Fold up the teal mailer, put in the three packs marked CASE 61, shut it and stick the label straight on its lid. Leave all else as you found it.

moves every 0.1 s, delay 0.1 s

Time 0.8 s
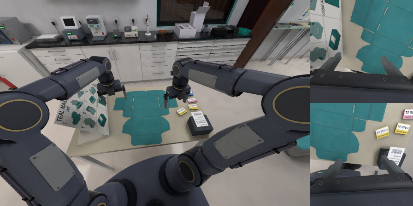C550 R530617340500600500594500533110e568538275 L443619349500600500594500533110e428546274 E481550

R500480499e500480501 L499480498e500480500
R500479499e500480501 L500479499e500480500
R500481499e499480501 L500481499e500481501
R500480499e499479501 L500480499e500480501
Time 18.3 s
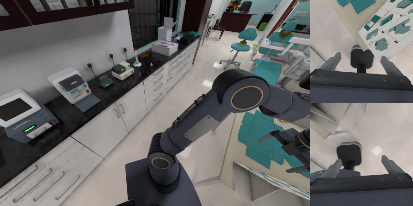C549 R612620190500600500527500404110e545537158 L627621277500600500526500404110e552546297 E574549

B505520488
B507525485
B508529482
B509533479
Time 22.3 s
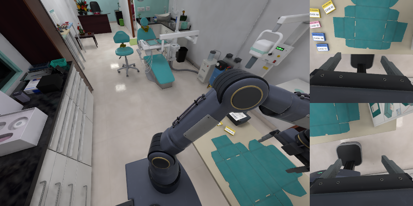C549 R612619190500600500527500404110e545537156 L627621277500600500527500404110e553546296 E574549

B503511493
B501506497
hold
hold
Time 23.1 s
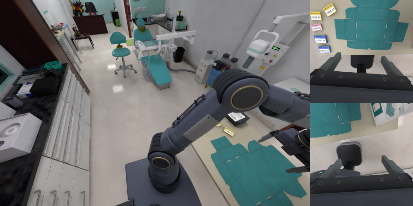C549 R612619190500600500527500404110e545537157 L627621277500600500526500404110e552546296 E574549

hold
E495500
E477501
E448502
E415503
E385504
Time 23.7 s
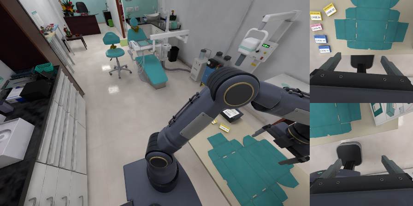C549 R615619199500600500534500406110e550537161 L622621287500600500534500406110e547546300 E570549

E362505
E351506
E350506
E357506
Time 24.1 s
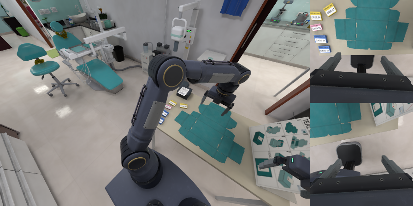C550 R612619262500600500578500437110e577537196 L574621341500600500578500437110e502545313 E539550

E375505
E404504
E439502
hold
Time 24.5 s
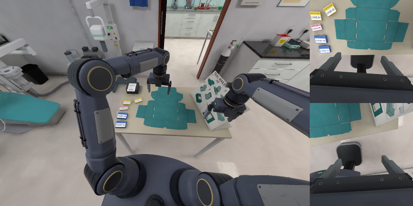C552 R576618317500600500599500489110e582536242 L501620363500600500599500489110e456545301 E506551

hold
hold
hold
hold
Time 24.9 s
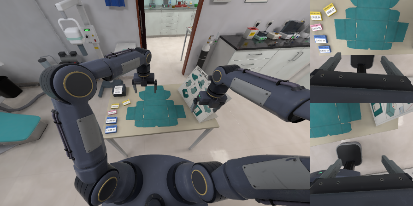C552 R566618325500600500600500500110e580536251 L486620362500600500600500500110e448545296 E500552

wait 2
B494501504
B483502511
B474502517
B476502516
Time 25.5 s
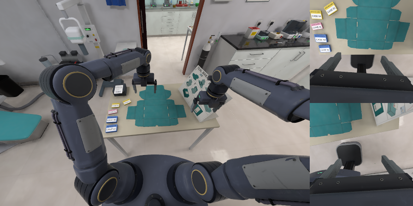C552 R566619324500600499600500500110e580536249 L486621361500600499600500500110e448545294 E500552

B488502509
hold
hold
hold
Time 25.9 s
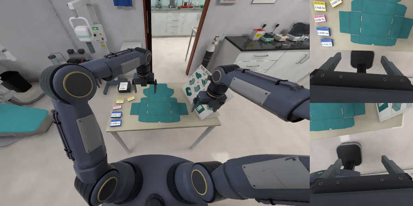C552 R566618325500600500600500500110e580536252 L486620362500600500600500500110e448545297 E500552

hold
hold
hold
hold
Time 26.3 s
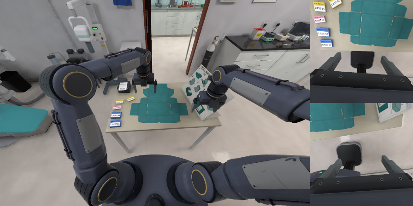C552 R566618325500600500600500500110e580536251 L486620362500600500600500500110e448545296 E500552

R486514508501487500460 L506514509500513496460
R473528516502474500460 L512528518501526493460
R467534520501469500460 L513535524502530492460
R466534520502469500500 L514534523503530491500
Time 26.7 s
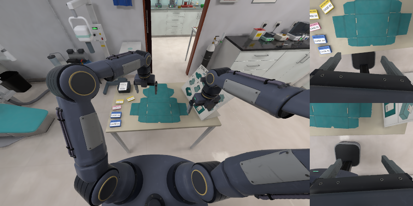C552 R561624329500600501598500518109e579536258 L489626366505600500598495481110e448548301 E500552

R468533518502470499467 L514532521504530491460
R468533518502469499500 L514532521506530491500
R468533519502469500500 L514533522507530491500
R467533519503469500500 L514533522507530491500
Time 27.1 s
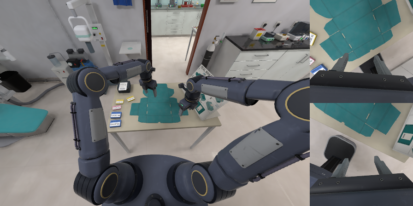C552 R547639337500600503579498561070e575539275 L495641376518598500578486439070e446559312 E500552

R468532519503470499500 L514532522508529492500
R468532519502470499500 L514532522509529492500
R468533519502469499500 L515533522510529491500
R469535519502470498500 L515534521511528491500
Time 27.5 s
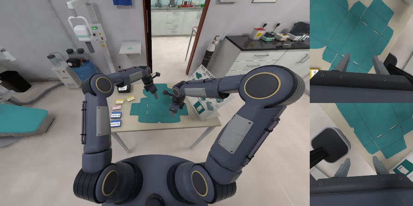C552 R533654346499600505543496590062e569546293 L502656386530595500542486410062e445574323 E500552

R472540517502473498500 L517538519511526492500
R478544513502479499500 L519542515510522494500
R488551507502488500500 L524548506506513496500
R497551502501496500500 L525546498503505498500
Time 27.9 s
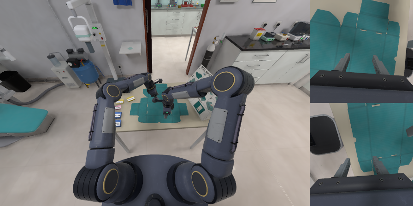C552 R521672353499600507504493600062e561558310 L509673394541591499504498400062e448594330 E500552

R500531499 L516528496
R500510498
L499499499
R501499499
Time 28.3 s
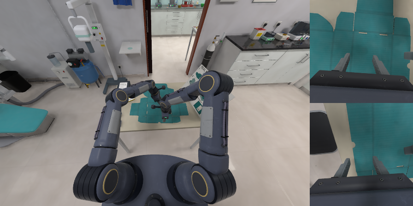C552 R519686354499600508500492600062e556566317 L516686394543591500499500400062e452603332 E500552

hold
hold
L500498498
hold
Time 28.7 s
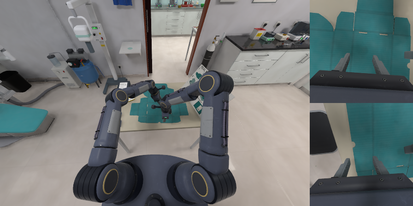C552 R520686354499600508500492600062e556566317 L516686394543591500499500400062e452603332 E500552

hold
R500499499
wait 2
R500515499 L500515499
R500529500 L500530500
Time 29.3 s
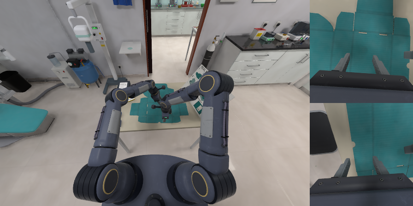C552 R520686354499600508500492600062e556566317 L516686394543590500499500400062e452603332 E500552

R499527500 L499530500
R500518500 L500521499
R500510499 L500516499
R500507499 L500514499
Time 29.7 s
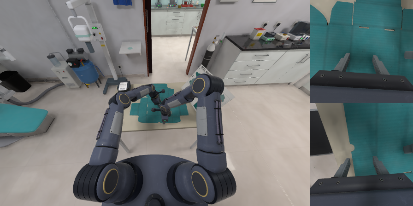C552 R520697354499600508500492600062e553572321 L516697394543590500499500400062e454611333 E500552

R500504503 L500515498
R500502506 L500516498
R500501510 L500516496
R501501513 L500516495
